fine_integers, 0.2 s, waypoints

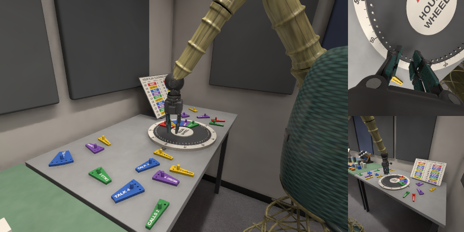R 654 -79 77, 1 -8 -100, -97 -22 0, 28. Camera 353 644 417, 36 -87 -33, -92 -40 5
65440,-7927,7733,24133,-19197,977,2785

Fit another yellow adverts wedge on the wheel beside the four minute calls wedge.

66002,-2343,7097,24915,-18864,364,2786
